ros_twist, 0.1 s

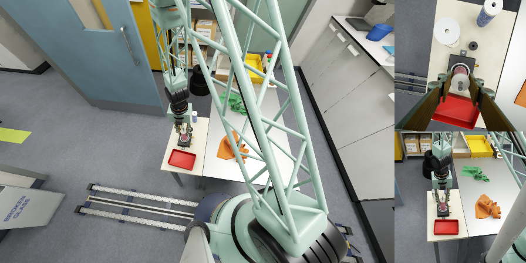R 482 379 120, 0 0 -100, 5 -100 0, 41. Camera 48 220 870, 52 8 -85, 15 -99 0

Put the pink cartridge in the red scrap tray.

twist: {linear: {x: -0.001, y: -0.001, z: 0.110}, angular: {x: 0.00, y: 0.00, z: 0.00}}
gripper: {position: 0.031}
